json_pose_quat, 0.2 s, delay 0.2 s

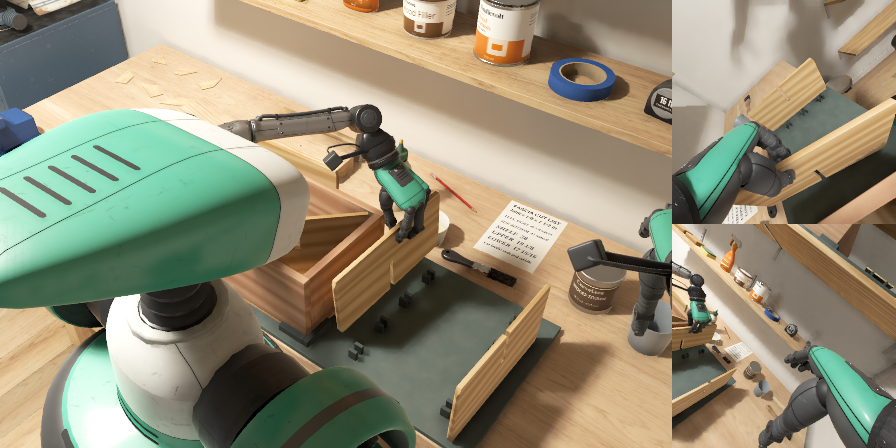R 414 -284 513, 28 18 -94, 82 46 33, 96, tips 15 -12 123, 21 106 124, 4 106 125, -13 107 122, -28 104 102. L 531 181 195, 1 0 -100, -9 100 0, 4, tips 15 -35 125, 23 -53 126, 7 -54 125, -10 -41 58, -21 -40 53. Base. Camera -193 -459 1062, 50 56 -66, 75 -67 0
{"right": {"position": [0.414, -0.284, 0.513], "rotation": [0.079, 0.497, 0.851, 0.150], "gripper": 0.096, "thumb": [0.015, -0.012, 0.123], "index": [0.021, 0.106, 0.124], "middle": [0.004, 0.106, 0.125], "ring": [-0.013, 0.107, 0.122], "little": [-0.028, 0.104, 0.102]}, "left": {"position": [0.531, 0.181, 0.195], "rotation": [0.005, -0.047, 0.999, -0.002], "gripper": 0.004, "thumb": [0.015, -0.035, 0.125], "index": [0.023, -0.053, 0.126], "middle": [0.007, -0.054, 0.125], "ring": [-0.010, -0.041, 0.058], "little": [-0.021, -0.040, 0.053]}, "base": [0.000, 0.000, 0.000]}

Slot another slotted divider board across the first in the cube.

{"left": {"position": [0.527, 0.188, 0.300], "rotation": [0.004, -0.049, 0.999, -0.003], "gripper": 0.000, "thumb": [0.017, -0.052, 0.119], "index": [0.022, -0.044, 0.123], "middle": [0.006, -0.047, 0.121], "ring": [-0.010, -0.042, 0.057], "little": [-0.021, -0.041, 0.052]}}
